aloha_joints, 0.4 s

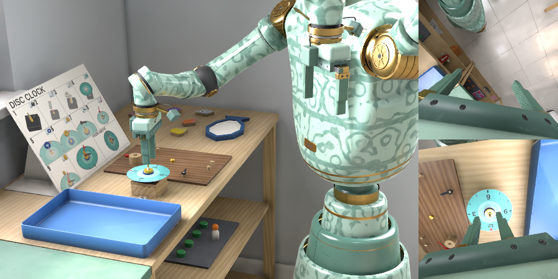R joints 55 28 -42 89 100 -135 125, 533 -217 104, 1 0 -100, 60 80 1, 34. L joints 17 141 2 126 163 -85 49, 335 339 394, 0 0 -100, 0 100 0, 110. Torso joints 292. Base. Camera 1063 1480 825, -36 -86 -36, -92 40 -3
[0.302, 2.453, 0.037, 2.203, 2.849, -1.477, 0.863, 1.00, 0.953, 0.492, -0.739, 1.553, 1.743, -2.364, 2.189, 0.31, 0.292, 0.000, 0.000, 0.000]

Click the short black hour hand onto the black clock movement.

[0.303, 2.453, 0.037, 2.203, 2.850, -1.478, 0.863, 1.00, 0.857, 0.587, -0.697, 1.762, 1.854, -2.462, 1.734, 0.25, 0.292, 0.000, 0.000, 0.000]
